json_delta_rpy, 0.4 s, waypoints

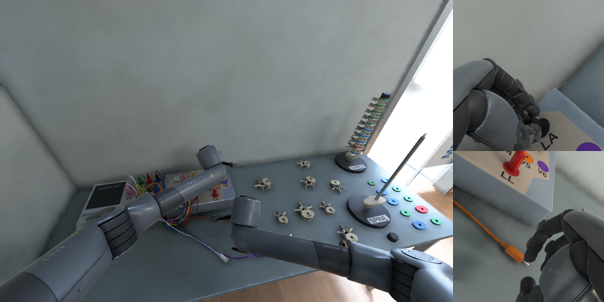R 526 -30 37, -9 -2 -100, 100 -2 -8, 8, tips 17 29 108, 25 63 109, 6 44 75, -13 40 67. L 766 65 83, 15 2 -99, -99 0 -15, 7, tips 17 -37 123, 25 -62 126, 6 -57 123, -14 -43 56. Base. Camera 137 3 667, 80 2 -61, 3 -100 0

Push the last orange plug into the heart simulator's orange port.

{"right": {"position": {"x": 2.5, "y": 0.2, "z": 10.3}, "rotation": {"roll": -0.2, "pitch": -1.4, "yaw": -8.4}, "thumb": {"thumb_x": -0.1, "thumb_y": -0.1, "thumb_z": 0.0}, "index": {"index_x": -0.2, "index_y": 0.2, "index_z": 0.1}, "middle": {"middle_x": 0.0, "middle_y": 0.0, "middle_z": 0.1}, "ring": {"ring_x": 0.0, "ring_y": 0.0, "ring_z": -0.7}}, "left": {"position": {"x": -12.7, "y": 2.2, "z": 39.2}, "grip": 0.25, "thumb": {"thumb_x": -0.1, "thumb_y": 8.9, "thumb_z": 1.0}, "index": {"index_x": 0.2, "index_y": -5.3, "index_z": -0.7}, "middle": {"middle_x": 0.0, "middle_y": -11.9, "middle_z": 1.9}, "ring": {"ring_x": 0.1, "ring_y": 2.6, "ring_z": 7.9}}}
